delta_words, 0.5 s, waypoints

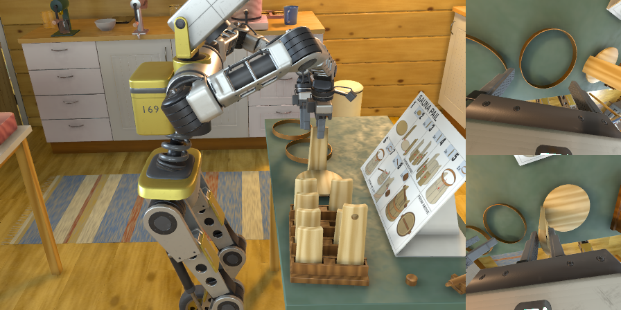R 251 618 1286, 1 100 7, -5 7 -100, 21. L 238 697 1508, -1 92 -39, -3 -39 -92, 110. Base. Camera 1581, -2 47 88, 100 4 0

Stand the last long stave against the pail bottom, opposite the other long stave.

R left 1 up 39 near 3 tipaway 0 open 11 B500500500
